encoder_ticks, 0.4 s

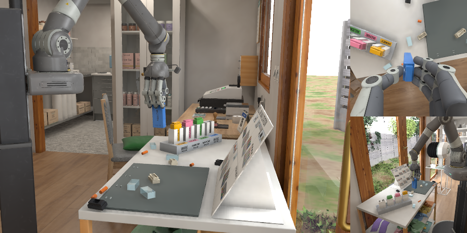R joints -35 29 -52 127 24 44 85, 470 -86 243, 1 -4 -100, -75 -66 2, 21, tips 0 -24 175, 30 20 178, 0 21 178, -30 20 178. Torso joints 891. Base. Camera -69 -1455 438, 41 90 -17, 91 -41 1
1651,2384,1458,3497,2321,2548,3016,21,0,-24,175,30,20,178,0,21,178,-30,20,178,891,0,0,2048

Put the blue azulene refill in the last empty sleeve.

1646,2424,1532,3332,2235,2608,2907,6,0,-2,166,30,9,174,0,6,174,-30,9,174,891,0,0,2048
